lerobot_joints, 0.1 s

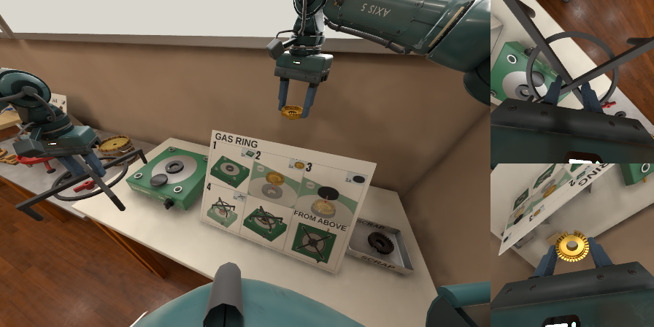R joints 118 29 -98 73 -68 103 -87, 520 -169 334, 1 0 -100, 74 67 1, 58. L joints 125 63 -122 96 -75 88 -148, 460 367 206, 1 -1 -100, -6 100 -1, 36. Torso joints 411. Base. Head -5 40. Camera 114 -8 499, 76 -7 -64, -9 -100 0
{"right_j1.pos": 118.2, "right_j2.pos": 28.7, "right_j3.pos": -97.6, "right_j4.pos": 72.6, "right_j5.pos": -68.3, "right_j6.pos": 102.9, "right_j7.pos": -87.1, "right_grip.pos": 53, "left_j1.pos": 124.5, "left_j2.pos": 62.6, "left_j3.pos": -121.5, "left_j4.pos": 95.8, "left_j5.pos": -74.9, "left_j6.pos": 87.8, "left_j7.pos": -147.7, "left_grip.pos": 33, "t1.pos": 411.2, "forward.pos": 0.0, "left.pos": 0.0, "turn_left.pos": 0.0, "pan.pos": -5.0, "tilt.pos": 39.9}

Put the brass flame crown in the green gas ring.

{"right_j1.pos": 118.3, "right_j2.pos": 28.7, "right_j3.pos": -97.6, "right_j4.pos": 72.7, "right_j5.pos": -68.3, "right_j6.pos": 102.9, "right_j7.pos": -87.0, "right_grip.pos": 44, "left_j1.pos": 124.8, "left_j2.pos": 62.6, "left_j3.pos": -121.4, "left_j4.pos": 95.8, "left_j5.pos": -74.7, "left_j6.pos": 88.1, "left_j7.pos": -147.7, "left_grip.pos": 1, "t1.pos": 411.5, "forward.pos": 4.9, "left.pos": 15.3, "turn_left.pos": 0.0, "pan.pos": -4.9, "tilt.pos": 39.8}
